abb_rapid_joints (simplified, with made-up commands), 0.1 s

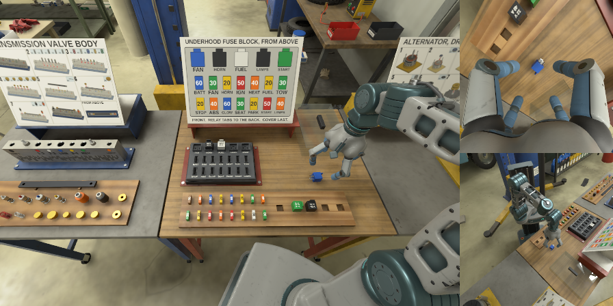R joints 38 -69 8 109 0 63 2, 482 79 125, 0 0 -100, 87 50 0, 90, tips 0 -55 158, 55 0 158, 0 54 158, -55 0 158. Torso joints 576. Base. Head 29 54. Camera 4 198 678, 51 28 -81, 48 -88 0
MoveAbsJ [37.5,-69.3,7.5,109.3,-0.1,63.2,2.1], v10, fine, tool0;
g_MoveTo 90.2;
Set_thumb [0.0,-54.8,157.7];
Set_index [54.8,0.0,157.6];
Set_middle [0.0,54.5,157.7];
Set_ring [-54.8,0.0,157.6];
Set_torso [576.0];
Set_base [0.0,0.0,0.0];
Set_head [29.0,54.5];

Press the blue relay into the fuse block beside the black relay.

g_MoveTo 132.7;
Set_thumb [0.0,-79.8,160.7];
Set_index [92.8,0.0,156.6];
Set_middle [0.0,80.5,160.7];
Set_ring [-92.8,0.0,156.6];
